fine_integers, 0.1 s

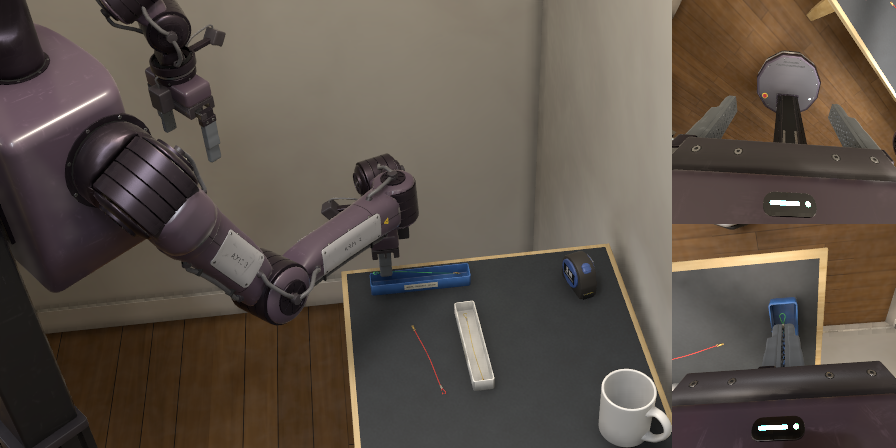R 523 -134 852, 0 0 -100, 63 77 0, 2. L 307 61 1172, 0 0 -100, 0 -100 0, 110. Camera -349 -1135 2134, 46 59 -66, 73 -67 -10
52344,-13405,85222,-10580,-29538,-1,152,30743,6098,117214,-31402,0,34,11000

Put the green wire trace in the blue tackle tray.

52362,-13478,83416,-10595,-29569,-55,31,30704,6121,117223,-31404,2,16,11000
